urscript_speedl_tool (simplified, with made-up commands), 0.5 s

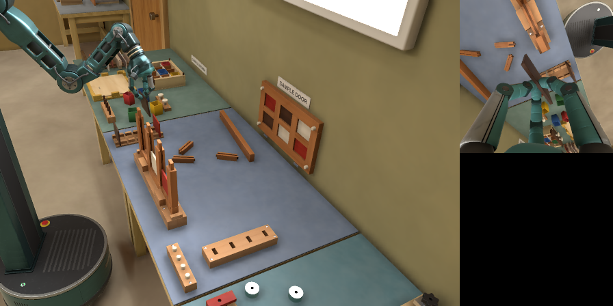R -304 659 1322, 3 100 2, -84 1 54, 0, tips 0 -6 150, 11 7 153, -6 3 152. Base. Camera 939, 2 57 82, 100 -4 0

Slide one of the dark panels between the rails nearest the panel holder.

speedl(in_tool([0.121, -0.127, -0.124, -0.06, 0.09, 0.06]), a=5)
rq_move(201)
set_thumb([0.000, 0.000, 0.000])
set_index([0.000, 0.000, 0.000])
set_middle([0.000, 0.000, 0.000])
set_base([0.000, 0.000, 0.000])
